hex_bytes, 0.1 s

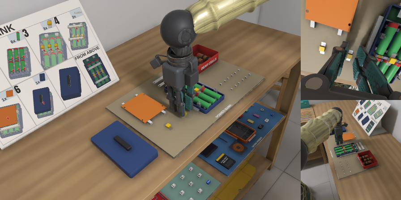R 40 516 587, 0 100 0, 73 0 69, 22. Camera 556, -6 64 77, 100 9 0

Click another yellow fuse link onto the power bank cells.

802803822800800800CDB
